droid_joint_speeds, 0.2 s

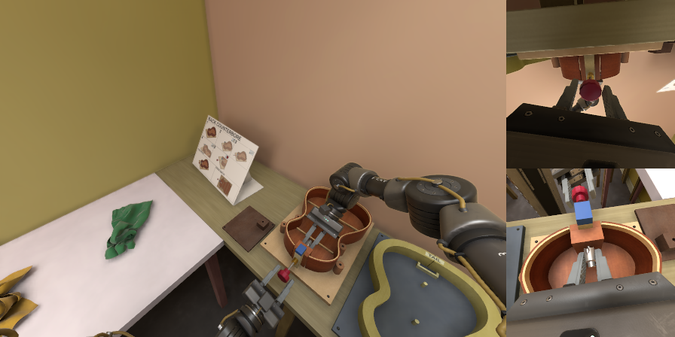R joints 81 13 -116 51 -67 55 -18, 515 -123 919, -53 49 -70, 56 81 14, 18. L joints 10 19 -86 104 50 -7 -7, 395 -40 918, 82 -57 -1, 54 79 29, 45. Torso joints 832. Base. Camera 135 13 1539, 77 12 -63, 15 -99 0

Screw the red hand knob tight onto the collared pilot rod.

[0.00, 0.00, -0.01, -0.01, 0.00, 0.01, 0.00, 1.00, -0.05, -0.01, 0.08, 0.00, -0.06, 0.04, 0.47, 0.71, 0.000, 0.000, 0.000, 0.00]
